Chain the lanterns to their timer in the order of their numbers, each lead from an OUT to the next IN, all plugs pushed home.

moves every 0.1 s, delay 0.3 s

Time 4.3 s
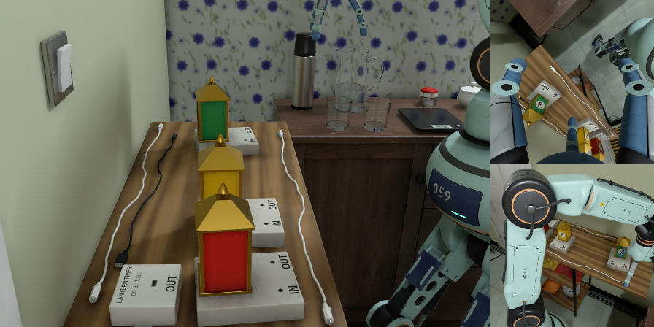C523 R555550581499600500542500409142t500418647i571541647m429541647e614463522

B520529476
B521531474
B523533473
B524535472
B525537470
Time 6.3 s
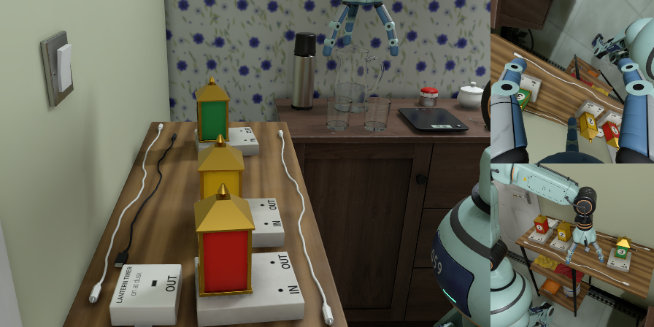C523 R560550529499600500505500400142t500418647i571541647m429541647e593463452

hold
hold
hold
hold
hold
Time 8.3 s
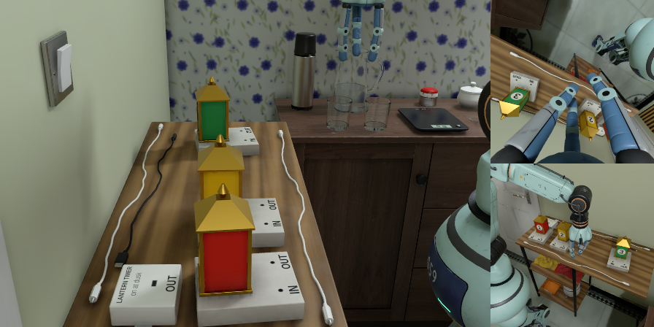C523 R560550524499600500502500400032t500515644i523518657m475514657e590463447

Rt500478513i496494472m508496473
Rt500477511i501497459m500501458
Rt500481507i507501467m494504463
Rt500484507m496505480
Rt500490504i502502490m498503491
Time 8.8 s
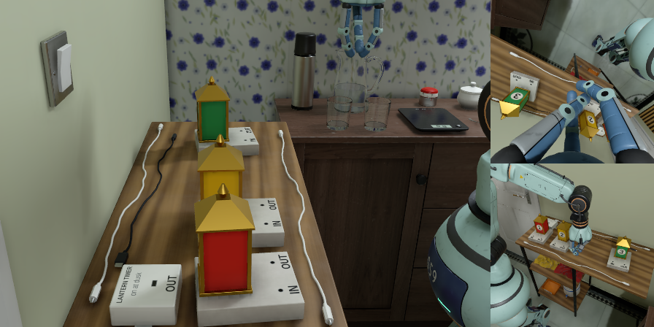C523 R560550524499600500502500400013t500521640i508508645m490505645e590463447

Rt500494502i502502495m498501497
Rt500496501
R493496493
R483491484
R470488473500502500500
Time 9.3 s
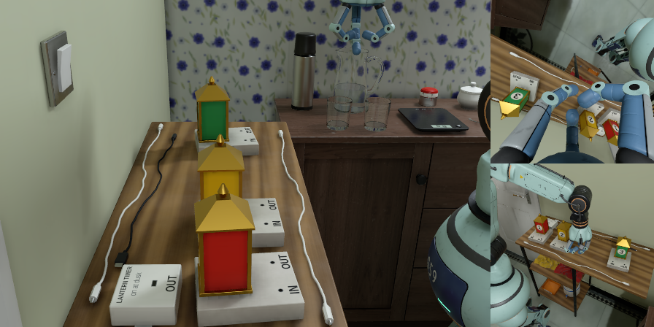C523 R560550524499600500502500400009t500502646i516509609m484509610e590463447

R459487463500504500500
R452489457500512502500
R450493455499523503500
R450499454498530504500
R449504454498533504500
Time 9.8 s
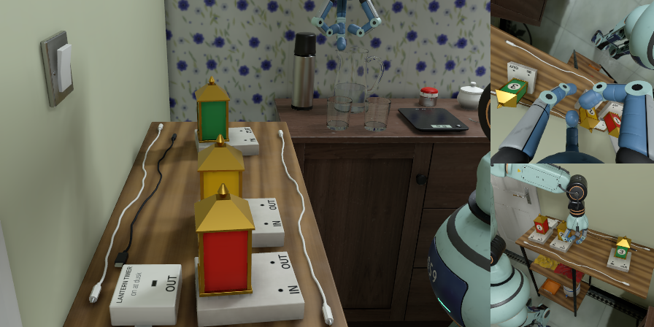C523 R547545513500600500499500400010t500500647i516510608m483509609e590462440

R449508454498535504500
R449512455497536504500
R450517456497535505500
R450522455496535505500
R452526456496534504500
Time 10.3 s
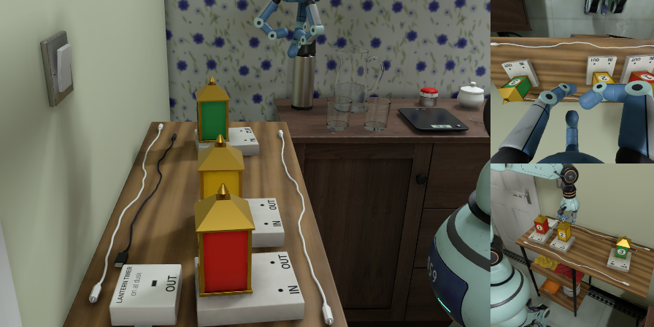C523 R520545488494600500447497415010t500500647i516510608m483509609e589461435

R453529458496533504500
R453533458495531504500
R456536460495528504500
R458540461496525504500
R459543462496521503500
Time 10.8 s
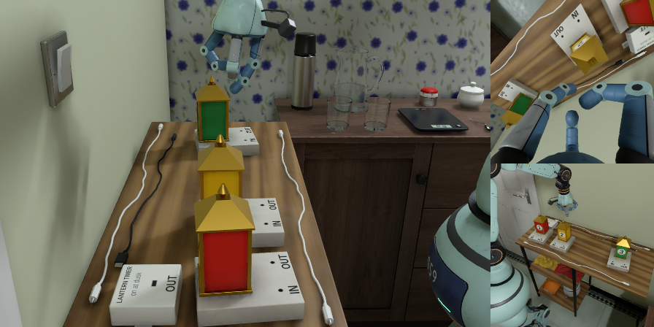C523 R494557464488599500407489464010t500500647i516510608m483509609e577465436

R462547464497515502500
R463550466498508502500
R465551470
R467554472
R472549478
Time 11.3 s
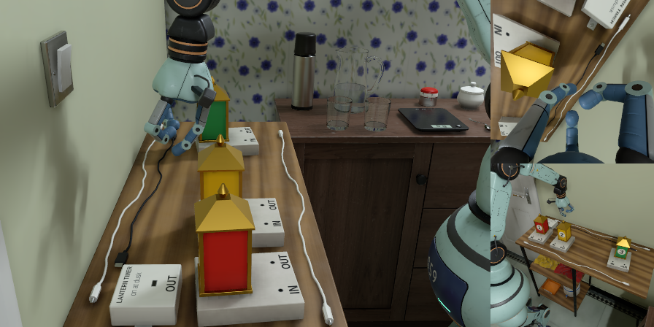C523 R471579443485599500401485505010t500500647i516510608m483509609e556475434

R479541485500500501500
R488526493
hold
R499502500
hold
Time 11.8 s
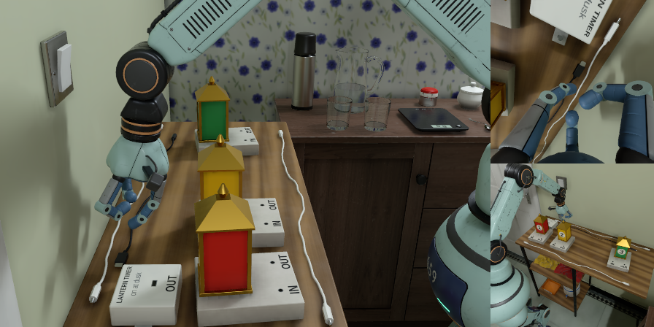C523 R455604430484599499402484508010t500500647i516510608m483509609e536493430

hold
hold
hold
R496505499
R492510497
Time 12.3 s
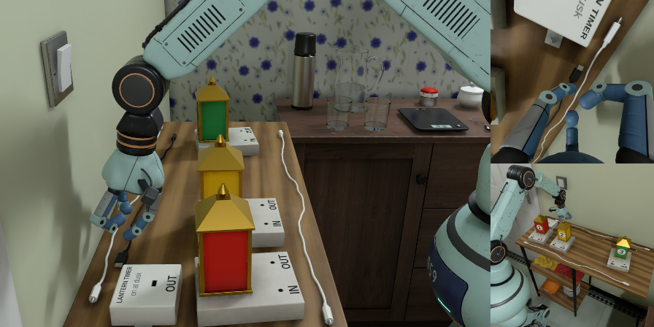C523 R454607429483599499402483508010t500500647i516510608m483509609e535495430

R492514497
R493514498
R496514499
R498513499
R499508499
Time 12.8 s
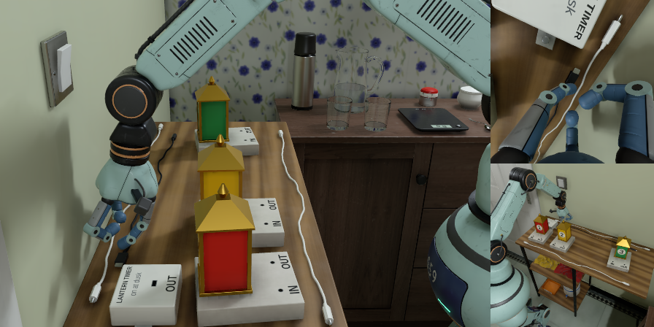C523 R451612428483599499402483508010t500500647i516510608m483509609e532498429

hold
R500503500
Rt500495503
hold
R501502500t500494504
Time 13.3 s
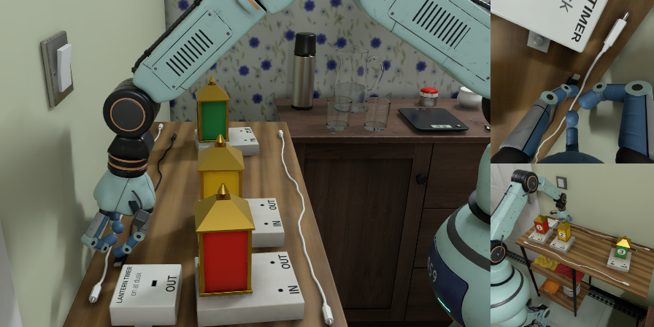C523 R450616428483599499402483508012t500503644i516510608m483509609e530502429

R505502500t500493504
R509502500t500492505
R510502500t500491505
R511502500t500491505
R511503499t500490505
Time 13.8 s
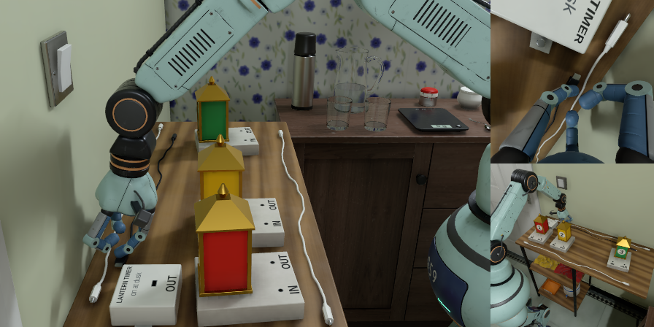C523 R451616428483598499402483508012t500504644i516510608m483509609e530501429

R512503499
R511503499t500489506
R509500500t500501500
R507500500t500503498
R502499500t500503498
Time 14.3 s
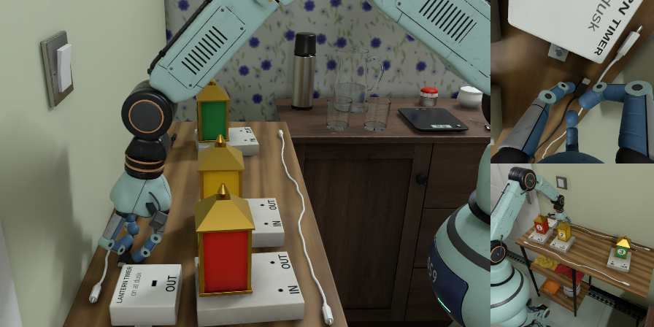C523 R457616427483598499402483508013t500495649i516510608m483509609e532498429

R500490500t500503498
R500481500t500502499
R500477500
R500479500
R500488500
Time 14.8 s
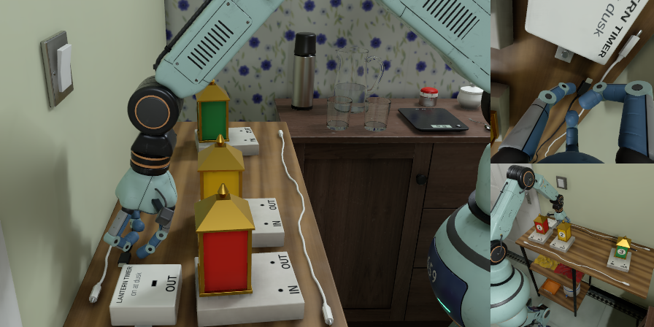C523 R459613427483599499402483508010t500499647i516510608m483509609e534495429

R500496500
hold
hold
hold
hold
hold
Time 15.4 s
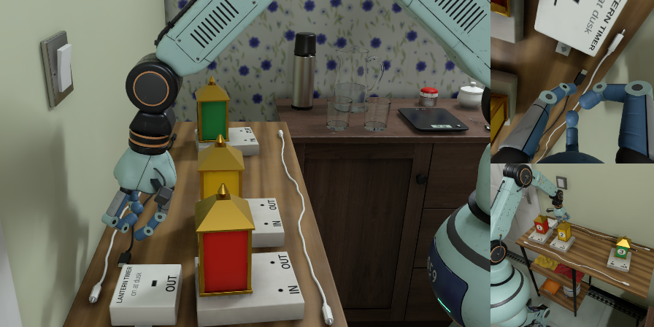C523 R459606427483599499402483508010t500500647i516510608m483509609e538491429

R497490500501498500500
R495481501501493500500
R495479501503480501500
R496483501506466502500
R498487501508459502500
R500491501508458502500
R501494500508457502500
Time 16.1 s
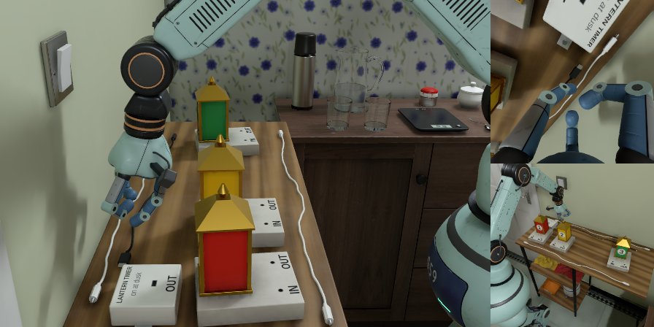C523 R457599427482598499403482486010t500500647i516510608m483509609e540489429

R502496500509457502500
R501498500510457502500
R499500500510456502500
R494503500510456502500
R490505500510457502500
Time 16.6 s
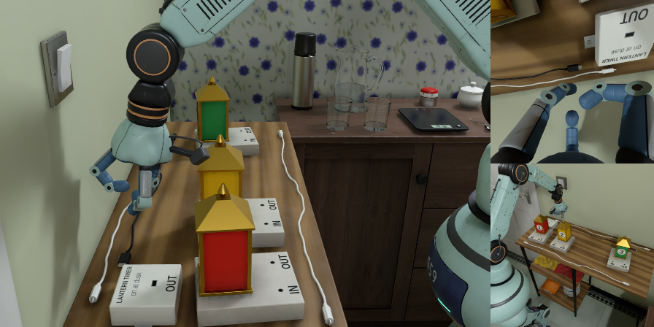C523 R457595428478598499444487418010t500500647i516510608m483509609e543486429

R487509500511457501500
R487513501511458502500
R487520501510461502500
R489526501508468502500
R493529501505482501500
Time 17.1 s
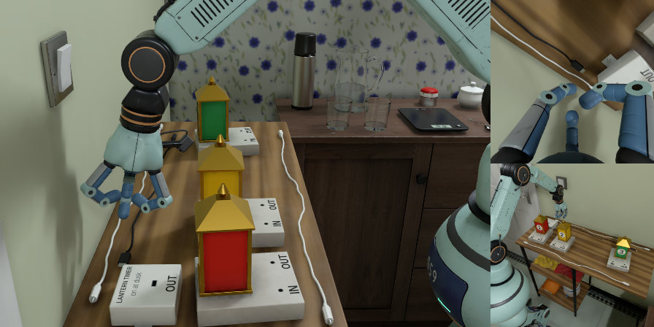C523 R453598428475597500522505403010t500500647i516510608m483509609e541488429

R497526501
R499516501500499500500
hold
hold
hold
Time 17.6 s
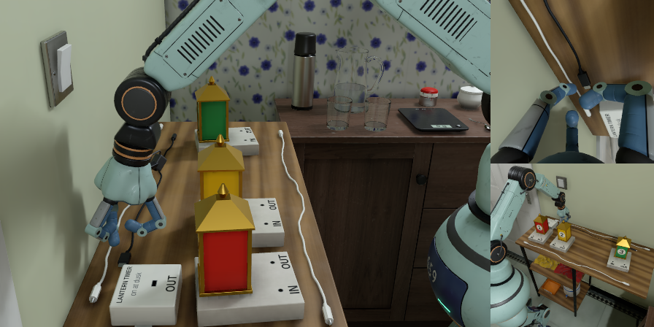C523 R449611428474597500557515419010t500500647i516510608m483509609e533496429

hold
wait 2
R499505499
R497511499
R497514500
R500512500
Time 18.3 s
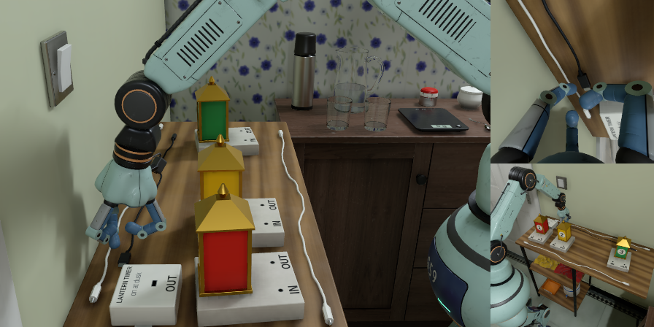C523 R448612428474597499557515419010t500500647i516510608m483509609e533497429

R505507500
R509502500
R511502500
R512502500
R512501500
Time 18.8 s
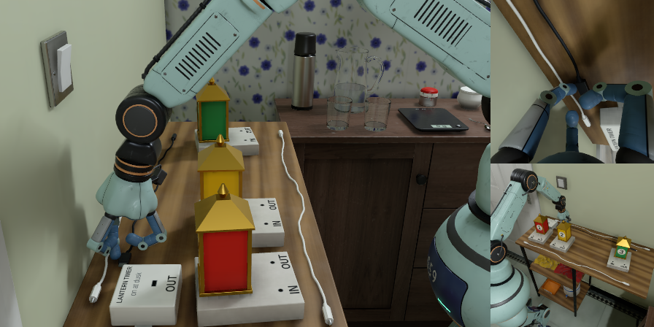C523 R449617428474596499557515419010t500500647i516510608m483509609e531500429

R511500499
R505492499
R499483500
R498477500
R499478500
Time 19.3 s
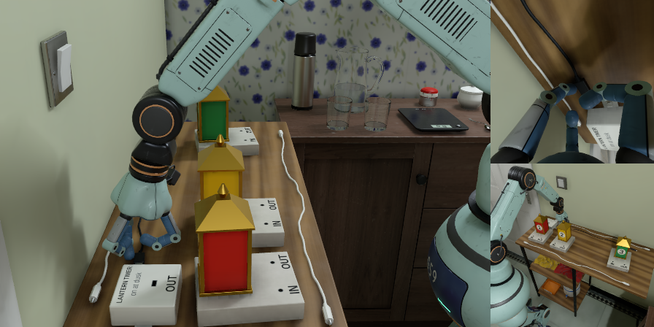C523 R455617428474597499557515419009t500500647i516510608m483509609e533496429

R500486500
R500496500
hold
hold
hold
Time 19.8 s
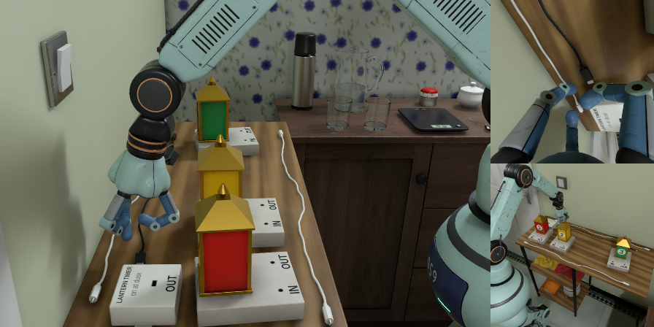C523 R454607428474597499557515419010t500500647i516510608m483509609e537492429

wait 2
Rt500496502i501500504m499501504
Rt500476507i508504521m492505521
Rt500450508i529516537m471517537
Rt500432500i543525533m457525533
Rt500447495i545526516m455526516
Rt500466491
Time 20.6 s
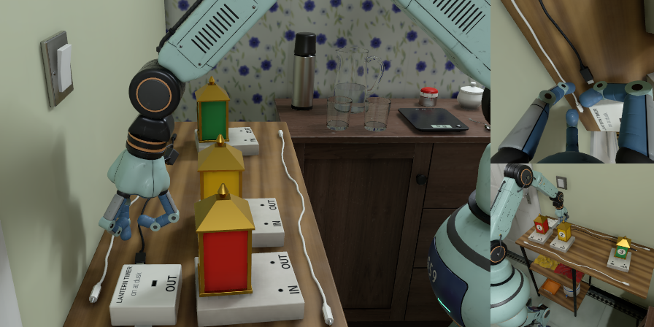C523 R454607428474597499557515419017t500493650i518510615m482510616e537492429

Ri514508498
Rt500494497
hold
Rt500512500i490494500m510494500
Rt500513500
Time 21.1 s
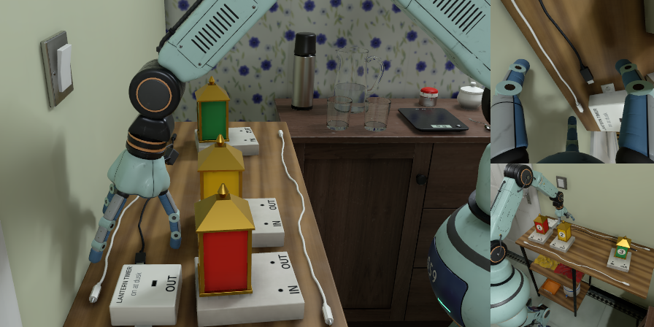C523 R454607428474597499557515419142t500420647i569540647m430540647e537492429

Rt500511499i491495499m509495499
Rt500507499i491495499m508496499
Rt500505500i490495500m509495500
Rt500505500i489494500m510494500
Rt500506500i489494500m510494500
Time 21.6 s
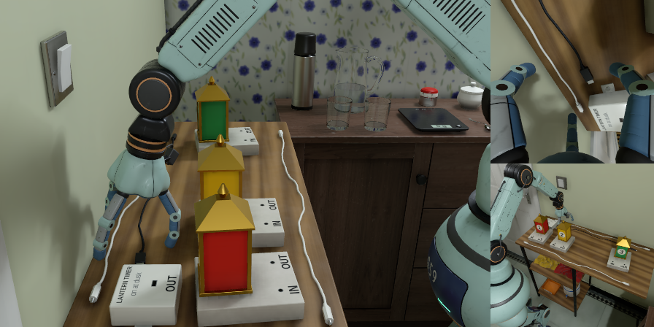C523 R454607428474597499557515419121t500432646i560534647m440534647e537492429

Rt500507500i490494500m509494500
Rt500508500i490494500m510494500
Rt500508500i490494496m510494497
Rt500509500i490494492m510494493
Rt500509500i488493487m510494489
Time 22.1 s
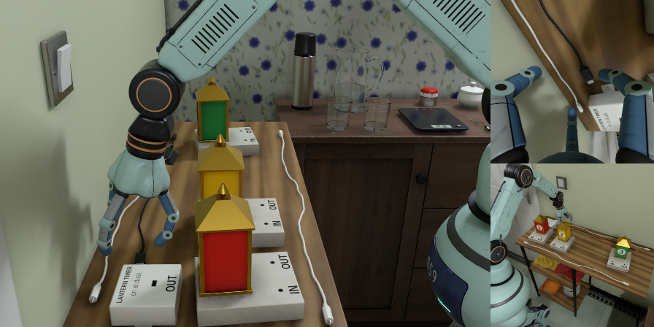C523 R454607428474597499557515419092t500441646i544526647m455526647e537492429

Rt500510498i490494490m511494489
Rt500512492i490494494m510494492
Rt500512489i491495498m510495496
Rt500512489i495497499m508495499
Rt500510494i495497500m505498500
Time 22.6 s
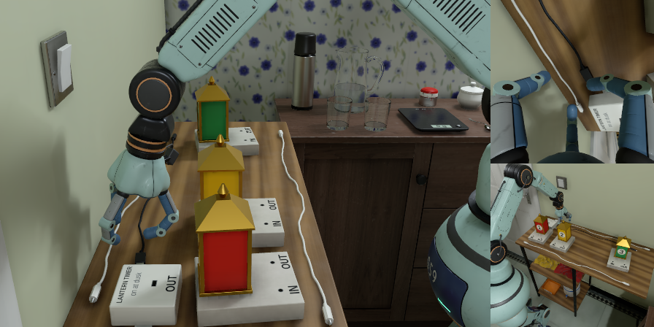C523 R454607428474597499557515419055t500456645i527516634m472516635e537492429

Rt500508497m504498500
Rt500506499i497498500
Rt500505500
Rt500504500
Rt500503499i498499499m502499499
